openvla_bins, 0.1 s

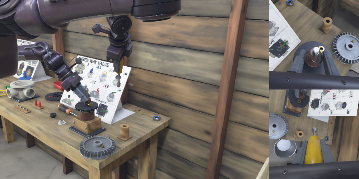R -60 -89 939, -5 61 79, 35 -73 58, 26. L -218 36 1120, 63 75 21, -8 33 -94, 38. Base. Camera 1373, 3 -94 -33

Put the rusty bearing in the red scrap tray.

125 127 122 128 128 128 0 128 125 127 128 128 128 0 128 128 128
